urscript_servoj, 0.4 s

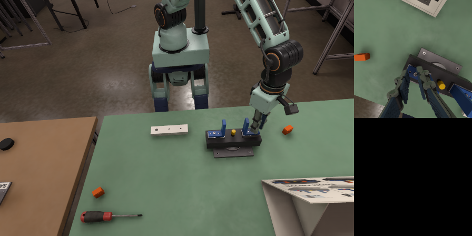R joints -35 40 -4 87 3 53 -10, 504 293 119, 0 0 -100, 64 -77 0, 19. Torso joints 405. Base. Camera 925 68 705, -63 -8 -77, 0 99 -10
servoj([-0.6087, 0.6987, -0.0771, 1.5223, 0.0580, 0.9227, -0.1808])
rq_move(221)
set_torso([0.405])
set_base([0.000, 0.000, 0.0000])

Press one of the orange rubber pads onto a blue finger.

servoj([-0.7621, 0.7667, -0.0920, 1.4141, 0.0735, 0.9608, 0.0822])
rq_move(152)
